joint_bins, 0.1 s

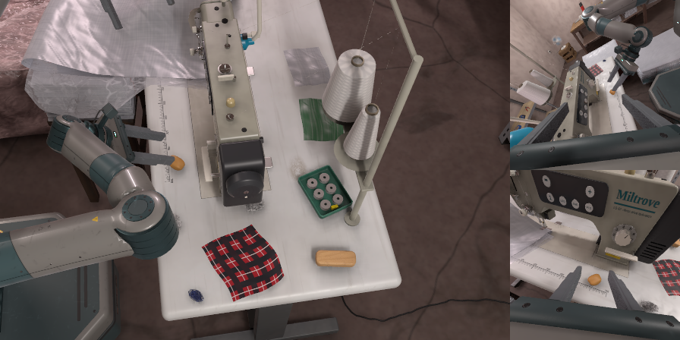R joints 99 3 -103 130 -136 97 117, 527 97 846, 75 17 -64, 22 -98 1, 64. L joints 78 74 -41 109 126 -79 124, 523 322 1084, 29 -75 -60, -92 -4 -39, 128. Torso joints 526. Camera 597 -678 2053, 10 49 -87, 99 -16 3

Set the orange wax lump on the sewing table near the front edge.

131 129 130 129 131 127 127 127 128 128 128 128 128 128 128 255 127
